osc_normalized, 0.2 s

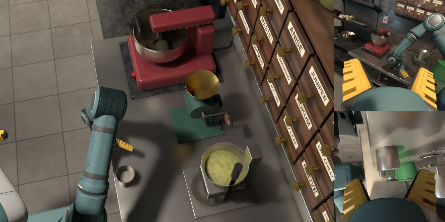R 322 -301 82, -82 -30 -48, 34 -94 1, 87. L 442 45 329, 32 -94 -9, -93 -33 14, 87. Camera -298 -351 1529, 47 -11 -87, -22 -98 0

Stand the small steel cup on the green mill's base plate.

[0.000, 0.000, 0.000, 0.006, 0.013, 0.002, -1.00, 0.000, 0.000, 0.000, 0.000, 0.000, 0.000, -1.00]
